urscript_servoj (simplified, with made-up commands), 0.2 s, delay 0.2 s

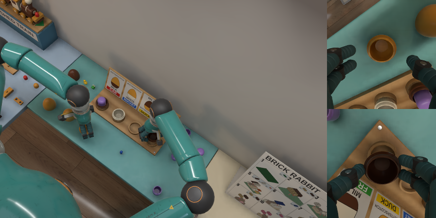R joints 137 61 -97 97 112 -82 -76, 525 -129 71, 0 0 -100, -73 69 0, 44, tips 0 -31 145, 12 30 146, -12 31 146. L joints 136 67 -88 125 -70 81 140, 397 108 63, 0 0 -100, 56 83 0, 71, tips 0 44 146, 12 -43 147, -12 -44 147. Torso joints 358. Base. Camera 102 -298 1216, 42 16 -89, 58 -80 13
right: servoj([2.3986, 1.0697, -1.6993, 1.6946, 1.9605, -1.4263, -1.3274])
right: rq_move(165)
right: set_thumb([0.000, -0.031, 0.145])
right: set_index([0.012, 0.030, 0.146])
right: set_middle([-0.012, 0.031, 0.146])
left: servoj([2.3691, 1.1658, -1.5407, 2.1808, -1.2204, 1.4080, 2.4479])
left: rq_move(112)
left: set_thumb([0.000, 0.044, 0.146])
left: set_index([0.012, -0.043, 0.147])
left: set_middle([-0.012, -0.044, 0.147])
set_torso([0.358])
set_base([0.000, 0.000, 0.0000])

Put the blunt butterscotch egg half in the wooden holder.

right: servoj([2.3530, 1.0674, -1.7065, 1.7211, 1.9200, -1.3822, -1.3084])
right: rq_move(196)
right: set_thumb([0.000, -0.022, 0.144])
right: set_index([0.012, 0.023, 0.145])
right: set_middle([-0.012, 0.023, 0.145])
left: servoj([2.3078, 1.1536, -1.5710, 2.2073, -1.3023, 1.3593, 2.4725])
left: rq_move(135)
left: set_thumb([0.000, 0.038, 0.146])
left: set_index([0.012, -0.037, 0.147])
left: set_middle([-0.012, -0.037, 0.147])
